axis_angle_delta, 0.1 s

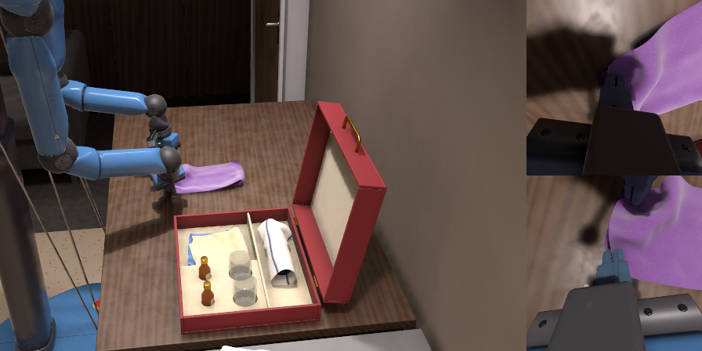R 361 45 26, -3 61 -79, 92 32 21, 2. L 373 146 28, 15 -9 -98, 85 -49 17, 1. Base. Camera 366 -1736 1172, 14 84 -53, 99 -16 1

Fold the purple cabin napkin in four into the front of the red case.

right position: 0.0 0.0 0.0; gripper: 0.0
left position: -0.3 0.1 0.4; rotation: -0.51 -0.86 0.00 8.5; gripper: 0.0
base: 0.0 0.0 0.0
